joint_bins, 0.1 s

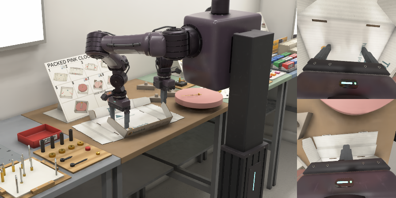R joints 94 26 -118 97 -64 0 73, 455 -106 60, 0 0 -100, -100 3 0, 0. L joints 86 33 -116 91 -62 -4 55, 475 161 15, 0 0 -100, 100 -4 0, 100. Torso joints 820. Base. Camera -1012 1343 802, 69 -64 -33, -67 -74 1

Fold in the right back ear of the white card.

130 122 127 111 128 138 119 0 128 128 128 129 128 128 128 232 127 128 128 128
